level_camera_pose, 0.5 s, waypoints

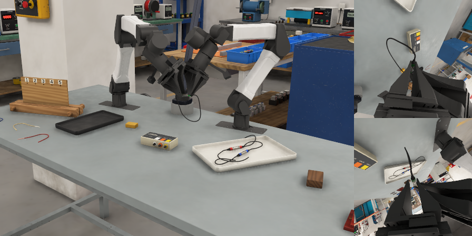R 17 393 1483, 72 67 -19, 53 -35 77, 19. L 56 387 1464, -52 80 -29, -61 -59 -53, 9. Camera 564, 0 31 95, 100 -1 0
R504598621572567481553465577019 L514597616448580471439441447009

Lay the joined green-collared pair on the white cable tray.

R493589624571567480553466578024 L522593611451582470448445434000
